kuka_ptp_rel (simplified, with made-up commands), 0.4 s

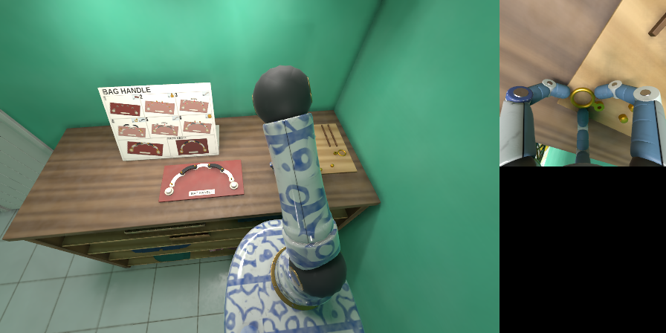R joints -21 38 -35 118 37 36 49, 459 -55 9, 0 0 -100, 2 -100 0, 39, tips 0 -29 133, 24 14 132, -23 14 133. Torso joints 518. Base. Head -6 56. Camera 11 144 711, 56 -6 -82, -10 -99 0

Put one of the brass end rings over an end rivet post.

PTP_REL {A1 0.05, A2 0.04, A3 0.01, A4 -0.07, A5 0.00, A6 0.04, A7 -0.02}
GRIP(19.0)
SET_thumb({thumb_x 0.0, thumb_y 3.6, thumb_z -1.7})
SET_index({index_x -4.9, index_y -2.8, index_z -3.1})
SET_middle({middle_x 4.8, middle_y -3.1, middle_z -3.2})
